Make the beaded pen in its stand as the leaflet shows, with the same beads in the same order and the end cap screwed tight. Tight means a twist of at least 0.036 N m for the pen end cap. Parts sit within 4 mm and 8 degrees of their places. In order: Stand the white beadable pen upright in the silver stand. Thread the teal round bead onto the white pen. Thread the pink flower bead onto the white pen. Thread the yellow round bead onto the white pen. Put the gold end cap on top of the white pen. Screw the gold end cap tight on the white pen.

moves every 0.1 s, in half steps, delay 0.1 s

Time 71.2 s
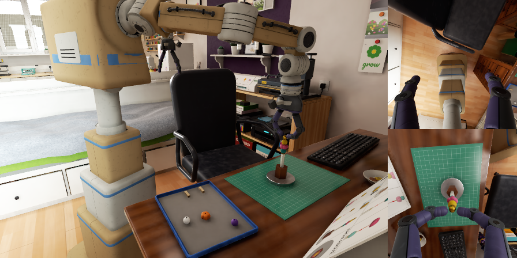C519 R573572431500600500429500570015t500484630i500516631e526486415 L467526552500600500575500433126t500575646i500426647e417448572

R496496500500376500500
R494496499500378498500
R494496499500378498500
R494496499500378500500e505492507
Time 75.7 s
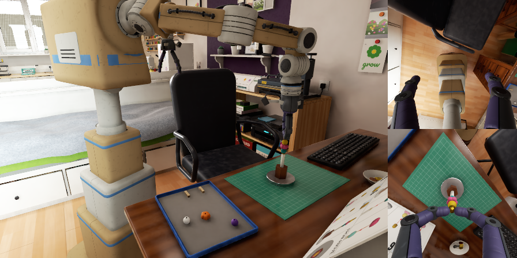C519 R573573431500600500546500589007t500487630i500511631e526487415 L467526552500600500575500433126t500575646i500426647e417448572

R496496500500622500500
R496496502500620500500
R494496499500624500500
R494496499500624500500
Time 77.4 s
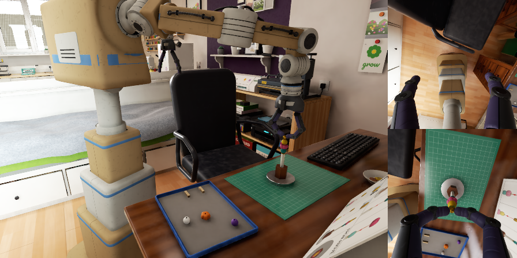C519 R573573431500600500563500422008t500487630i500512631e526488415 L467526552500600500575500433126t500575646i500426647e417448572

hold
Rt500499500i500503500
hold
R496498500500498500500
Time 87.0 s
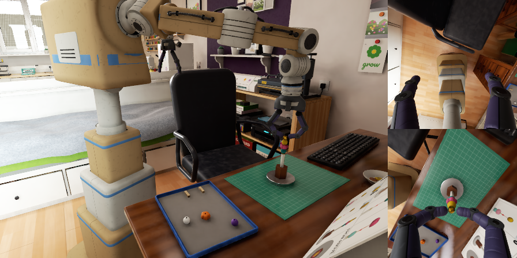C519 R574573431500600500596500471015t500483630i500515630e526488416 L467526552500600500575500433126t500575646i500426647e417448572

R494496499500380500500
R494496499500378500500
R496496502500376500500
R496496502500378500500
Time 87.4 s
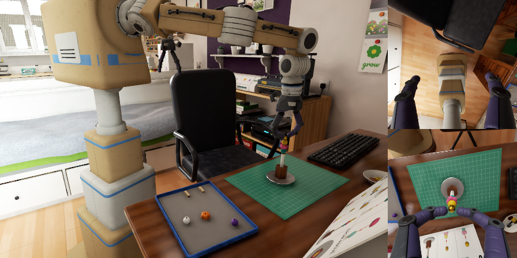C519 R574573431499600500583500555015t500483630i500515630e526487416 L467526552500600500575500433126t500575646i500426647e417448572

R496496502500376498500
R494496499500378498500
R492496499500378500500e506494505
R496496500500380500500e507494509
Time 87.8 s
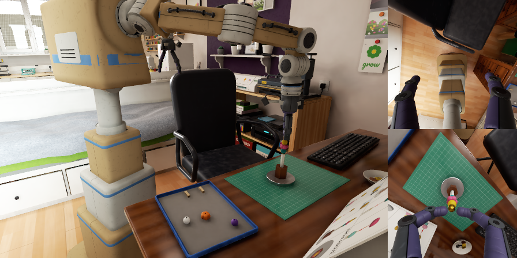C519 R573573431500600500510500600015t500483630i500515630e526486415 L467526552500600500575500433126t500575646i500426647e417448572

R496496500500376500500
R494496499500380500500
R494496499500376500500
R496496500500376500500
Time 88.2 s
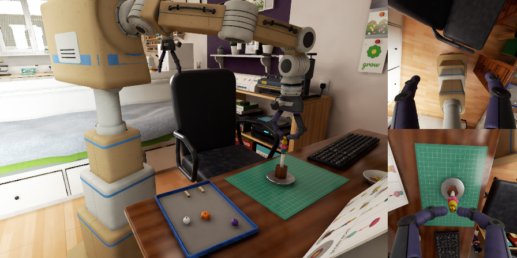C519 R573573431500600500429500570015t500483630i500515630e526484415 L467526552500600500575500433126t500575646i500426647e417448572

R496496500500378500500
R496496502500380500500
R496496502500376498500
R496496502500378498500
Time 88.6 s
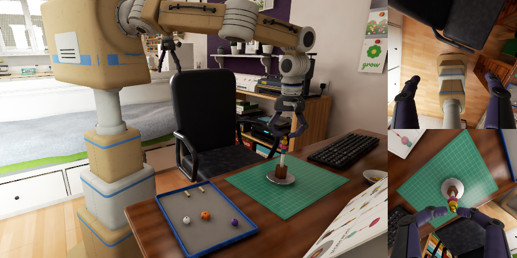C519 R574573431500600500401500489015t500483630i500515630e526484415 L467526552500600500575500433126t500575646i500426647e417448572

R494496499500376500500
R496496500500380500500
R496496500500386500500
R496496500500392500500
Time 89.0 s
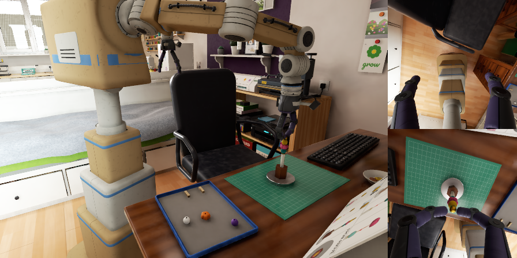C519 R574573431500600500446500416015t500483630i500515630e526483415 L467526552500600500575500433126t500575646i500426647e417448572

R496496500500418500500
R496496500500444500500
R494496499500472500500
hold
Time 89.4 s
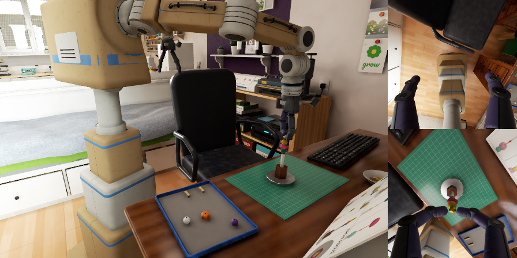C519 R573573431500600500497500400015t500483630i500515630e526483415 L467526552500600500575500433126t500575646i500426647e417448572

hold
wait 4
R496496502
Rt500505500i500495500
hold
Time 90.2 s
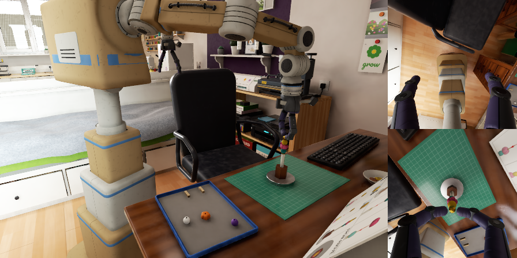C519 R573573431500600500498500400015t500484630i500515630e526483415 L467526552500600500575500433126t500575646i500426647e417448572

Rt500505500
Rt500504500i500495500
R496498500t500500499i500497499
Rt500503497i500493496
Rt500506495i500489493
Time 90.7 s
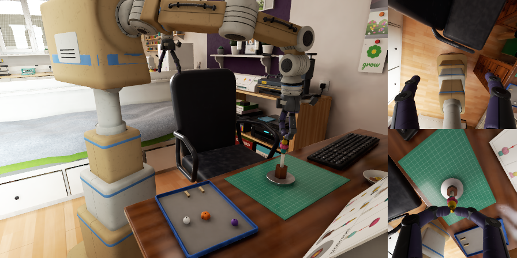C519 R573573431500600500498500400007t500487630i500511631e526483416 L467526552500600500575500433126t500575646i500426647e417448572

Rt500507495i500488493
R496496502500504498500t500508495
R496496502500520498500
R494496499500542500500
R494498499500572500500
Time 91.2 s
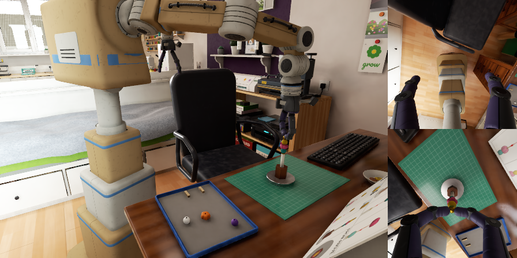C519 R574573431500600500488500401007t500487630i500511631e526483415 L467526552500600500575500433126t500575646i500426647e417448572

R496498500500598500500
R496498500500614500500
R496498502500620500500
R496498502500620500500
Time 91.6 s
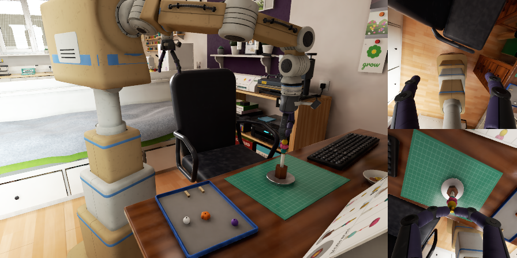C519 R574573431500600500418500442007t500487630i500511631e526484415 L467526552500600500575500433126t500575646i500426647e417448572

R496498502500622500500
R496498500500622500500
R496498500500622500500e503500506
R494498499500622500500
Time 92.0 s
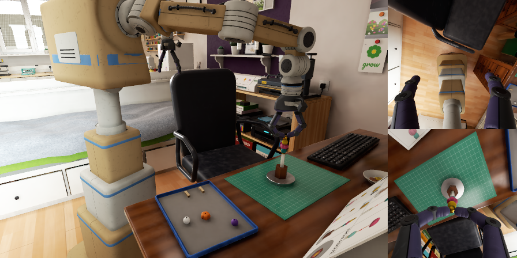C519 R574573431500600500401500515007t500487630i500511630e526485416 L467526552500600500575500433126t500575646i500426647e417448572

R496498500498624500500
R494498499498622500500
R496498500500624500500
R496498500500620498500
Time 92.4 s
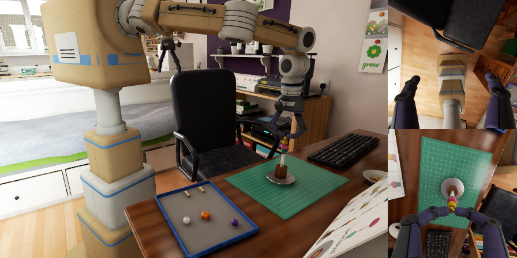C519 R573573431500600500451500587007t500487630i500511630e526485416 L467526552500600500575500433126t500575646i500426647e417448572

R496498500500620500500
R494498499500622500500
R494498499500622500500
R494498499500622500500
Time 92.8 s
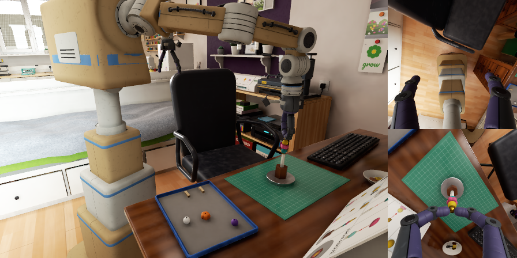C519 R574573431500600500535500594007t500487630i500511631e526486416 L467526552500600500575500433126t500575646i500426647e417448572

R494498499500624500500
R494498499500622500500
R496498502500622500500
R496498502500622500500
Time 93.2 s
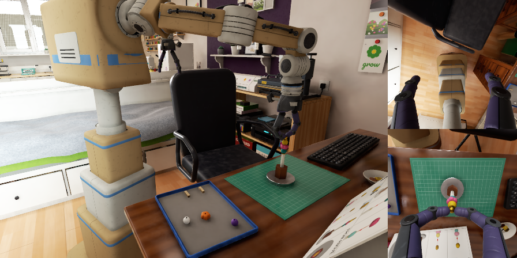C519 R573573431499600500595501531007t500488630i500511631e526488416 L467526552500600500575500433126t500575646i500426647e417448572

R494498499500622500500
R494498499500616500500
R496498500498606498500
R496498502500584498500
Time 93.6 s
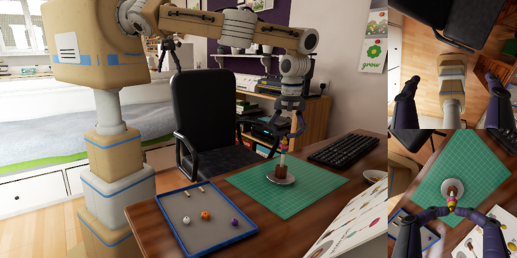C519 R574573431499600500585501448007t500488630i500511631e526489416 L467526552500600500575500433126t500575646i500426647e417448572

R494498501500554500500
R494498499500528500500
hold
hold
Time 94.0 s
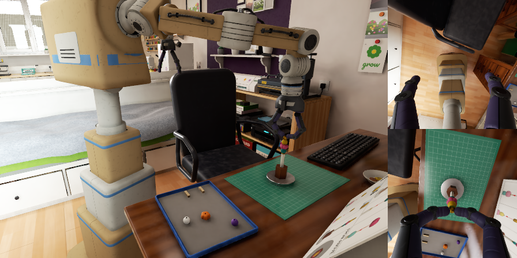C519 R574573431500600500562500422007t500488630i500511631e526490416 L467526552500600500575500433126t500575646i500426647e417448572

hold
Rt500504498i500493497
Rt500500499i500499500
Rt500498500i500502500
Rt500496500i500504500
hold
Rt500498500i500503500
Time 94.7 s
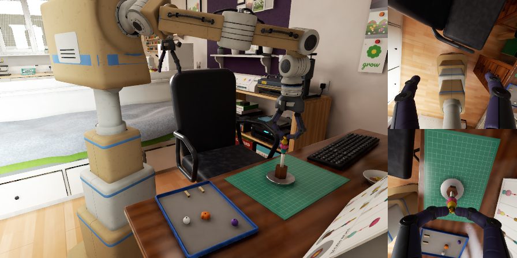C519 R574573431500600500562500422012t500485630i500513631e526490416 L467526552500600500575500433126t500575646i500426647e417448572

hold
hold
R494496501500488500500
R494496501500470500500e502494504
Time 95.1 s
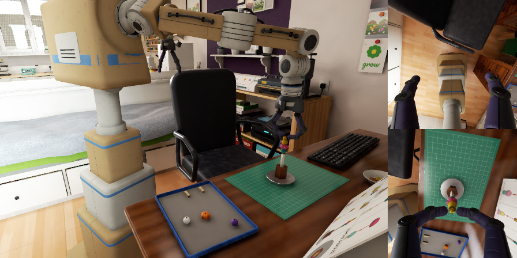C519 R574573431500600500565500424015t500484630i500515631e526490416 L467526552500600500575500433126t500575646i500426647e417448572

R494496499500442500500
R496494500500412498500
R496494500500392500500
R496496500500384500500
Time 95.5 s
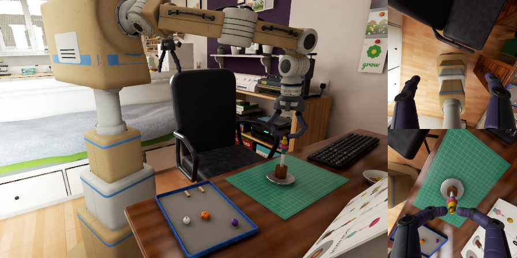C519 R574573431500600500596500471015t500484630i500515631e526488416 L467526552500600500575500433126t500575646i500426647e417448572

R494496499500378500500
R494496499500378500500
R496496500500378500500
R496496502500378500500
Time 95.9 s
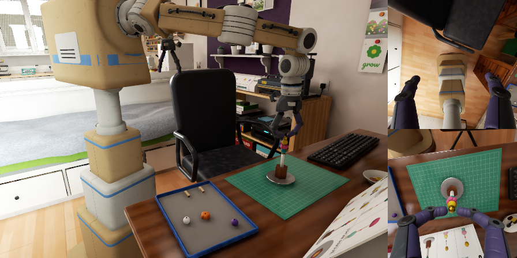C519 R574573431500600500583500556015t500484630i500515631e526487416 L467526552500600500575500433126t500575646i500426647e417448572

R494496499500378500500
R494496499500376500500
R496496500500378500500
R496496500500378500500
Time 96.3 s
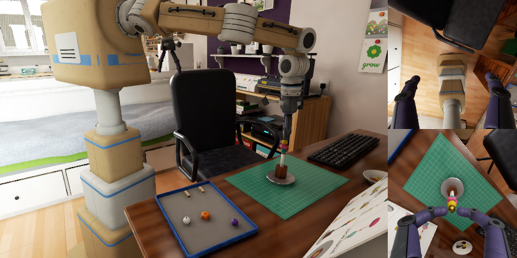C519 R574573431500600500509500600015t500484630i500515631e526486415 L467526552500600500575500433126t500575646i500426647e417448572

R494496499500378500500
R494496501500380500500
R494496499500378500500
R496496500500378500500
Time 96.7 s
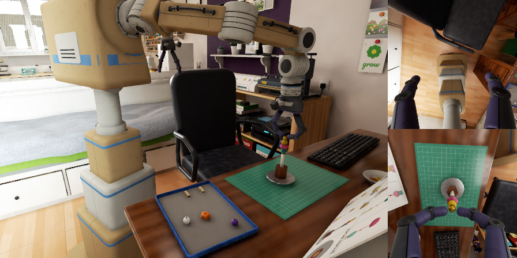C519 R573573431500600500428500570015t500484630i500515631e526485415 L467526552500600500575500433126t500575646i500426647e417448572

R496496500500378500500
R496496502500380500500
R496496500500376500500
R496496500500378498500
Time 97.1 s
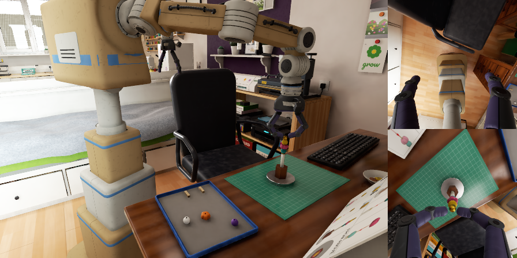C519 R574573431500600500401500488015t500484630i500515631e526485416 L467526552500600500575500433126t500575646i500426647e417448572

R494496499500378498500
R494496499500378500500
R496496502500380500500
R496498502500388500500
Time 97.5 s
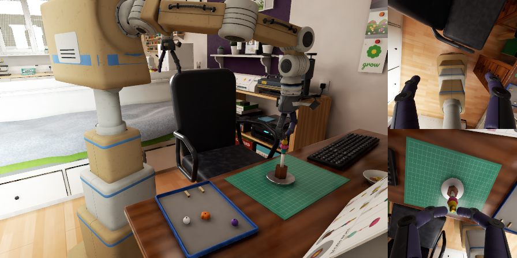C519 R573573431500600500445500417015t500484630i500515631e526484415 L467526552500600500575500433126t500575646i500426647e417448572

R496496502500402500500
R496496500500428500500
R496496500500458500500
hold
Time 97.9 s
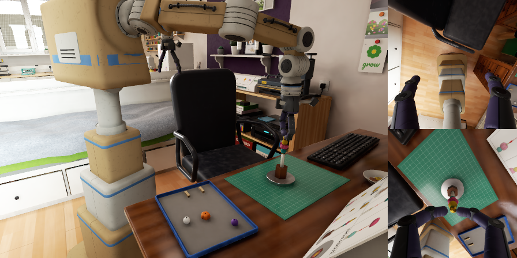C519 R574573431500600500496500400015t500484630i500515631e526484415 L467526552500600500575500433126t500575646i500426647e417448572

R496496500500496500500
hold
hold
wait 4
R494496499
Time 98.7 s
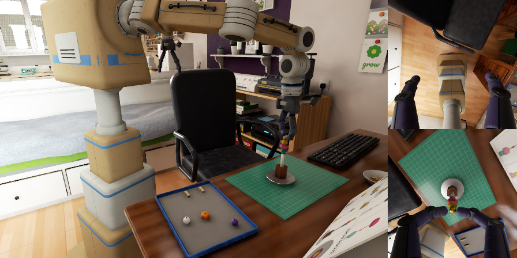C519 R574573431500600500498500400015t500484630i500515631e526484416 L467526552500600500575500433126t500575646i500426647e417448572

Rt500506500i500495500
hold
Rt500505500i500495500
Rt500501500i500498500
Rt500503497i500492495
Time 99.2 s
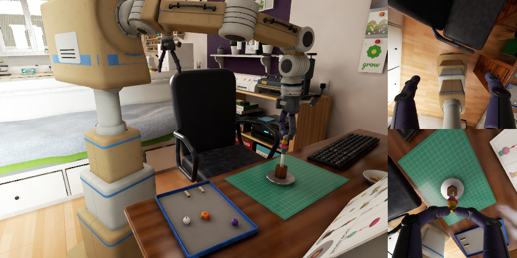C519 R573573431500600500498500400007t500488630i500512631e526483415 L467526552500600500575500433126t500575646i500426647e417448572

Rt500508494i500485490
R496496500500504500500t500512491i500480486
R496496500500520500500
R496496502500542498500t500513491i500479486
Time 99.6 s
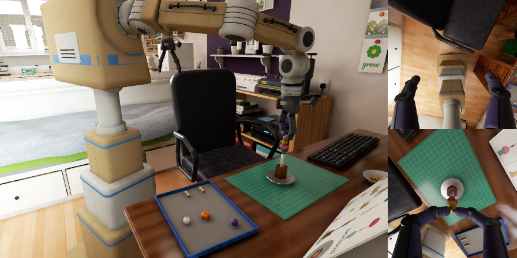C519 R574573431499600500492500400007t500488630i500512631e526484416 L467526552500600500575500433126t500575646i500426647e417448572

R494496501500572498500e504496502
R494498499500598500500
R496498500500614500500
R494498499500620500500
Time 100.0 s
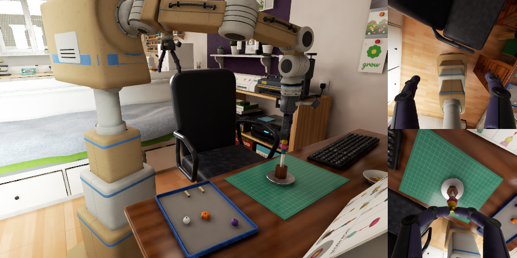C519 R573573431500600500434500425007t500488630i500512631e526483415 L467526552500600500575500433126t500575646i500426647e417448572

R494498501500624500500
R494498499500624500500
R496498500500622500500
R496498500500624500500
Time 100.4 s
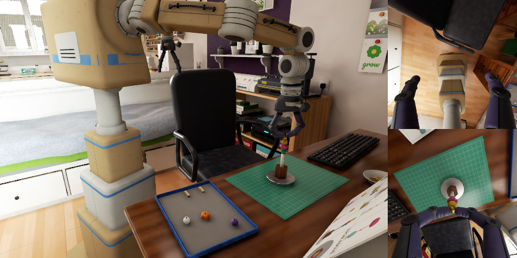C519 R573573431500600500401500515007t500488630i500512631e526484415 L467526552500600500575500433126t500575646i500426647e417448572

R496498502500624500500
R494498501500622500500
R494498499500622500500
R496498500500622500500
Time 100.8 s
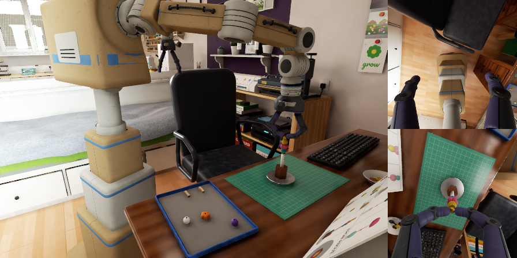C519 R573573431500600500441500581007t500488630i500512631e526485415 L467526552500600500575500433126t500575646i500426647e417448572

R496498500500622500500
R496498500500622500500
R494498499500624500500
R494498499500622500500
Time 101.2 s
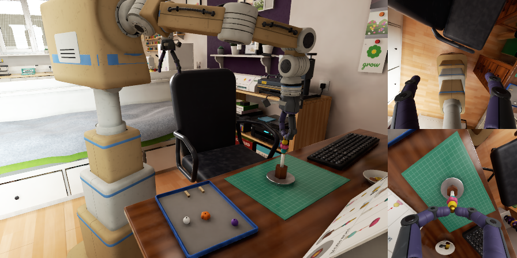C519 R573573431500600500525500597007t500488630i500512631e526486415 L467526552500600500575500433126t500575646i500426647e417448572

R496498500500622500500
R496498500500622500500
R494498499500626500500
R494498499500620500500e505502507
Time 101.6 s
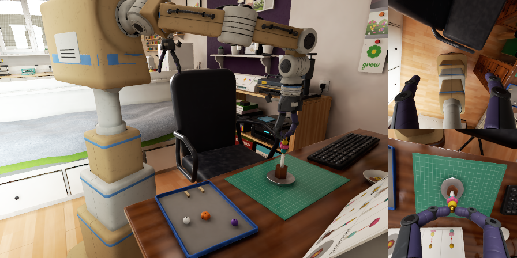C519 R573573431500600500591500541007t500488630i500512631e526488416 L467526552500600500575500433126t500575646i500426647e417448572

R496498500500618500500
R496498500500614500500
R494498499500602500500
R494498499500586498500
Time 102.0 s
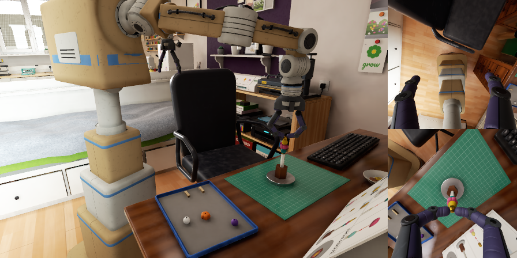C519 R573573431499600500593501463007t500488630i500512631e526488416 L467526552500600500575500433126t500575646i500426647e417448572

R494498499500572498500
R496498500500562500500
R496498500500546500500
R496498502500530500500
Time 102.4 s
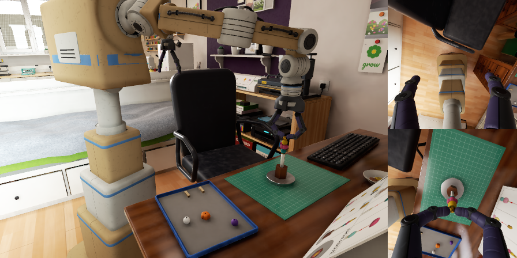C519 R573573431500600500566500425007t500488630i500512631e526488416 L467526552500600500575500433126t500575646i500426647e417448572

R494498499500516500500
hold
hold
R496498500500490500500
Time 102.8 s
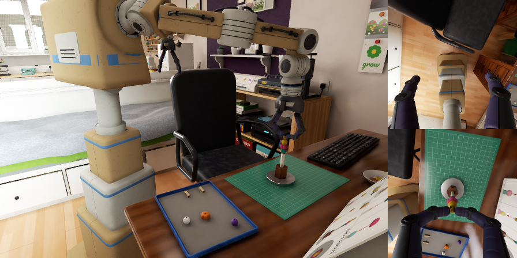C519 R573573431500600500562501422007t500488630i500512631e526489416 L467526552500600500575500433126t500575646i500426647e417448572

R496498500500478500500
R496496500500466498500
R494496499500462498500
R494496499500464500500
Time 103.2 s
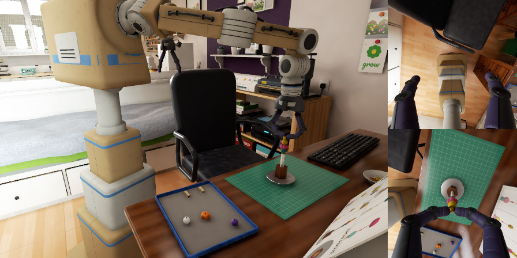C519 R573573431500600500577500436007t500488630i500511631e525488415 L467526552500600500575500433126t500575646i500426647e417448572

R494496499500474500500t500510494i500484490
R496496502500486500500t500503498i500494497
Rt500499500i500501500
Rt500497500i500503500
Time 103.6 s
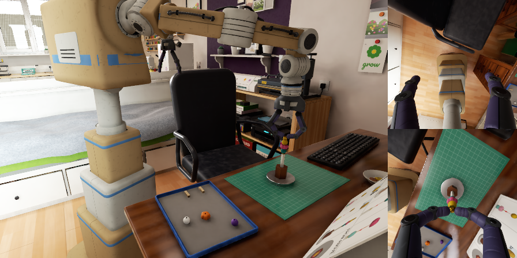C519 R574573431500600500584501446007t500488630i500511631e526488416 L467526552500600500575500433126t500575646i500426647e417448572

Rt500496500i500504500
Ri500504500
hold
Ri500501500
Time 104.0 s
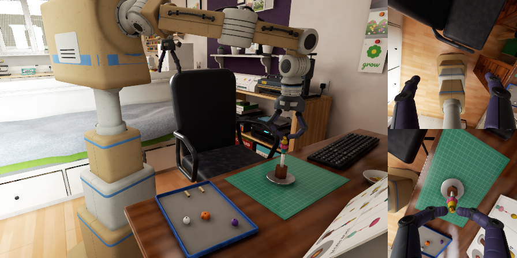C519 R574573431500600500584501446015t500484630i500515631e526488416 L467526552500600500575500433126t500575646i500426647e417448572

hold
hold
hold
hold
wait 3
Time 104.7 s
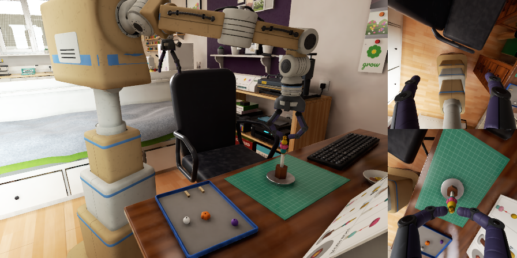C519 R574573431500600500584501446015t500484630i500516631e526488416 L467526552500600500575500433126t500575646i500426647e417448572

R494480499t500489501i500512500
R492460499500498498500t500487501
R484446502500494498500
R467442505500488500500t500496500
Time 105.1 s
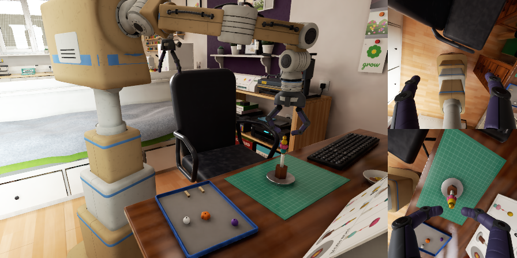C519 R573567431500600500585500447037t500472631i500526631e525484413 L467526552500600500575500433126t500575646i500426647e417448572

R441442508500478500500
R417448509500470502500
R407450508500466502500t500500499
R413454509502468502500
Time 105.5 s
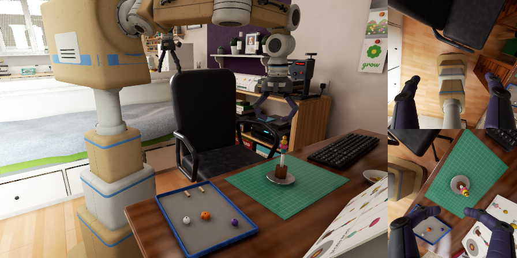C519 R558556433501600499594499465040t500471631i500528631e518473402 L466526552500600500575500433126t500575646i500426647e417448572

R435464507502476502500
R455474505502482502500
R477484504
R490492501
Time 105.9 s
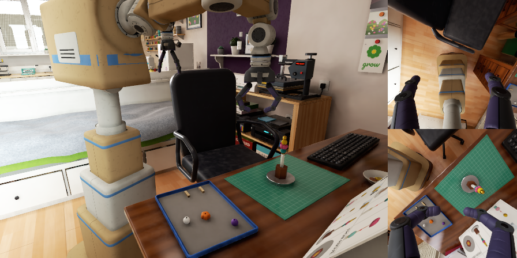C519 R548551434501600500597500478040t500471630i500528631e513467397 L466526552500600500575500433126t500575646i500426647e417448572

hold
hold
hold
hold
